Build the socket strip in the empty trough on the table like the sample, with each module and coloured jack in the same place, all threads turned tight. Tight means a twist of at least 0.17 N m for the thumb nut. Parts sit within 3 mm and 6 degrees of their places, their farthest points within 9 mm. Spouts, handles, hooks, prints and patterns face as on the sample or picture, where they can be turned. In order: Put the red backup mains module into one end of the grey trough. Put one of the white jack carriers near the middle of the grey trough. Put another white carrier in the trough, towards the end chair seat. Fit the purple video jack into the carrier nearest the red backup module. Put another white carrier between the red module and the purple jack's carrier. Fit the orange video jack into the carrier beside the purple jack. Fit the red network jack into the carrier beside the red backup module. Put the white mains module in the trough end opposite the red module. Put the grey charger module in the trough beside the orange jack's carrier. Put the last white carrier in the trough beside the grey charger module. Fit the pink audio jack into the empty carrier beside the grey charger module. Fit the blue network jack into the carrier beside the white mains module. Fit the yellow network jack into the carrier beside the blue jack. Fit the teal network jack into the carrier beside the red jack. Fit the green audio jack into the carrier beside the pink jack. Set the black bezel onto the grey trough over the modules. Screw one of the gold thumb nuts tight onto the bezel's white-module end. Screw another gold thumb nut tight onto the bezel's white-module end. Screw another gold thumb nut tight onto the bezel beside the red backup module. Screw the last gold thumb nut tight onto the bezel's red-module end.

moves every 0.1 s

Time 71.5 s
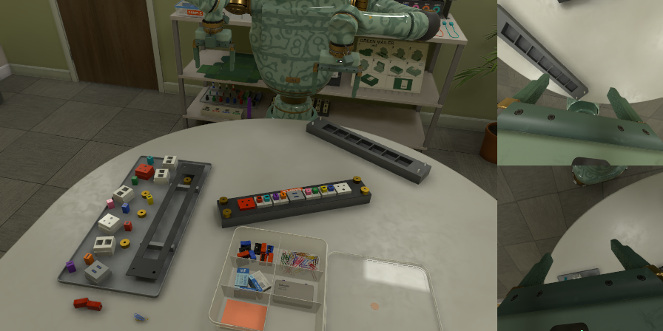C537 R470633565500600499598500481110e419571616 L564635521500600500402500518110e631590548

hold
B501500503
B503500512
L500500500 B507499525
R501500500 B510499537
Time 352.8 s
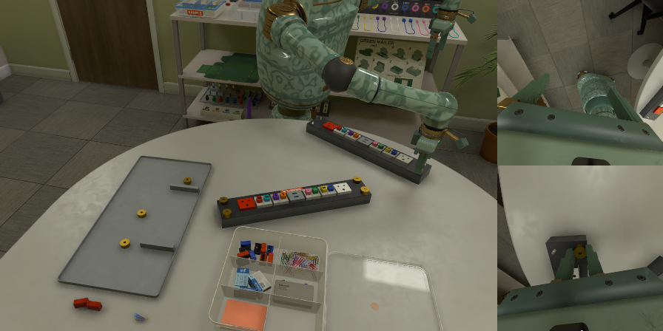C537 R631680485500600500435500424023e562610500 L677635609500600500434500425110e679592681

R500499500499557500500
R500499500499557500500
R499499500499557500500
R499499500499554500500
R499499500500541500500
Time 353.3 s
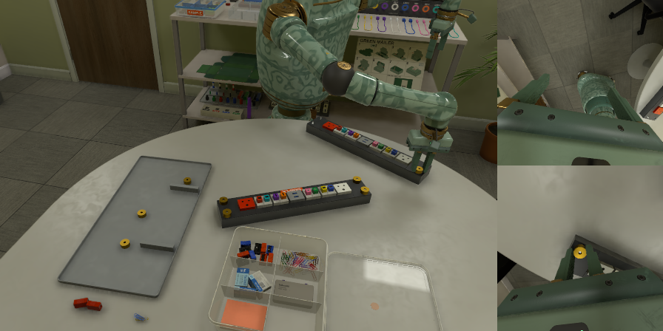C537 R631680485500600500402500518023e561613500 L678635609500600500434500425110e679592681

R499499500500527500500
R499499500500520500500
R499499500500519500500
R499499500500519500500
R499499501500521500500
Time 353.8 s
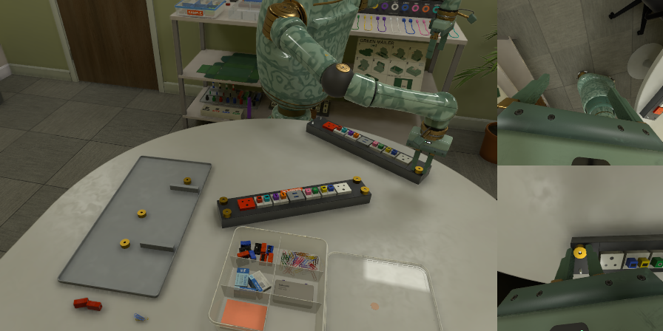C537 R631680485500600500418500557023e561614500 L678635609500600500434500425110e679592681

R499499501499534500500e499508502
R499499501499548500500
R499499501500555500500
R499499501500555500500
R499499501500548500500
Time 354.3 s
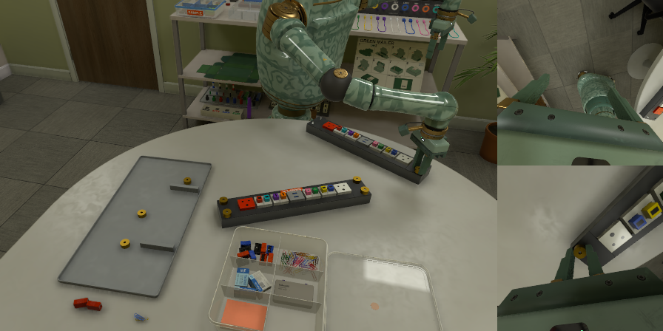C537 R631680485500600500488500599023e561618502 L678635609500600500434500425110e679591681

R499499501500539500500
R499499501500523500500
hold
hold
hold
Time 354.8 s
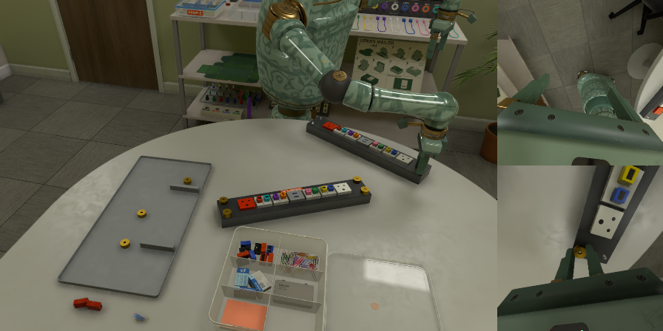C537 R631680485500600500526500597023e561620502 L678635609500600500434500425110e679591681

R499499501500485500513
R499499501500469500500
R500499501500455500500
R500500501500446500500
R500499500500441500500
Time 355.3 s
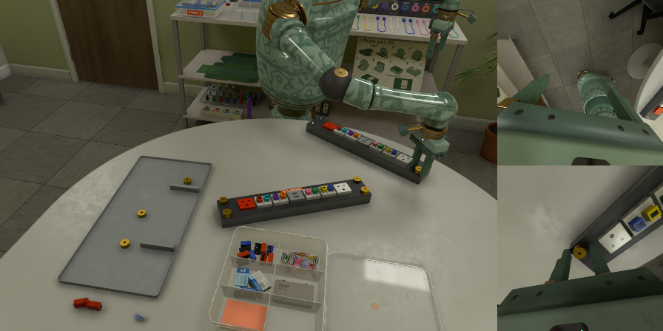C537 R631680485500600500465500594036e561617501 L677635609500600500434500425110e679592681

R500499500501441500500
R500499500501442500500
R499500501500441500500
R499499500500441500500
R500499500500441500500
